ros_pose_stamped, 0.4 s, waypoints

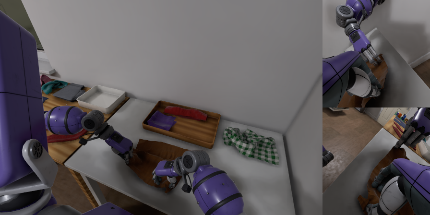R 408 -149 801, 0 1 -100, 0 100 1, 36, tips 15 22 124, 24 73 125, 6 72 125, -10 40 66. L 410 28 852, 0 -13 -99, -4 99 -13, 0, tips 9 -43 125, 17 -50 125, 7 -45 63, -10 -43 56. Base. Camera 88 -302 1468, 71 34 -61, 41 -91 -3
right_pose: {position: {x: 0.4085, y: -0.1495, z: 0.8013}, orientation: {x: -0.002, y: 1.000, z: 0.005, w: 0.000}}
right_gripper: {position: 0.0358}
right_thumb: {thumb_x: 0.0152, thumb_y: 0.0217, thumb_z: 0.1241}
right_index: {index_x: 0.0235, index_y: 0.0725, index_z: 0.1254}
right_middle: {middle_x: 0.0062, middle_y: 0.0724, middle_z: 0.1252}
right_ring: {ring_x: -0.0098, ring_y: 0.0399, ring_z: 0.0662}
left_pose: {position: {x: 0.4104, y: 0.0280, z: 0.8519}, orientation: {x: -0.021, y: 0.998, z: -0.066, w: 0.000}}
left_gripper: {position: 0.0000}
left_thumb: {thumb_x: 0.0090, thumb_y: -0.0426, thumb_z: 0.1246}
left_index: {index_x: 0.0171, index_y: -0.0502, index_z: 0.1253}
left_middle: {middle_x: 0.0066, middle_y: -0.0447, middle_z: 0.0629}
left_ring: {ring_x: -0.0099, ring_y: -0.0427, ring_z: 0.0562}
base: {forward: 0.0000, left: 0.0000, turn_left: 0.000}

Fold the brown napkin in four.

right_pose: {position: {x: 0.4085, y: -0.1494, z: 0.7987}, orientation: {x: -0.002, y: 1.000, z: 0.005, w: 0.001}}
right_thumb: {thumb_x: 0.0153, thumb_y: 0.0214, thumb_z: 0.1241}
right_index: {index_x: 0.0235, index_y: 0.0728, index_z: 0.1255}
right_middle: {middle_x: 0.0062, middle_y: 0.0728, middle_z: 0.1253}
right_ring: {ring_x: -0.0098, ring_y: 0.0397, ring_z: 0.0657}
left_thumb: {thumb_x: 0.0165, thumb_y: -0.0588, thumb_z: 0.1190}
left_index: {index_x: 0.0202, index_y: -0.0345, index_z: 0.1184}
left_middle: {middle_x: 0.0066, middle_y: -0.0444, middle_z: 0.0634}
left_ring: {ring_x: -0.0099, ring_y: -0.0428, ring_z: 0.0561}
base: {forward: 0.0002, left: 0.0000, turn_left: 0.000}
